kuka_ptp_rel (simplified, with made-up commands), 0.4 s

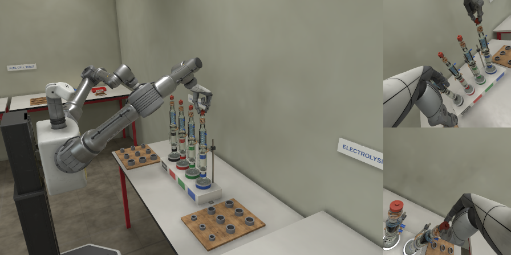R joints 125 59 -101 71 -80 75 -135, 705 -188 491, -1 0 -100, 99 -17 -1, 8, tips 16 33 134, 17 66 136, 7 48 68, -12 47 60. L joints 116 73 -74 132 93 -80 78, 523 131 454, 0 0 -100, -99 16 0, 70, tips 12 -8 134, 26 -93 136, 6 -94 135, -11 -43 71. Torso joints 572. Base. Camera 13 -1412 924, 43 83 -35, 89 -46 -2

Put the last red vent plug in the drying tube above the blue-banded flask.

R: PTP_REL {A1 -0.62, A2 0.16, A3 -0.23, A4 0.93, A5 -0.41, A6 -0.86, A7 0.73}
R: GRIP(0.0)
L: PTP_REL {A1 -0.07, A2 -0.10, A3 -0.06, A4 -0.17, A5 -0.05, A6 0.03, A7 -0.10}
L: GRIP(69.9)
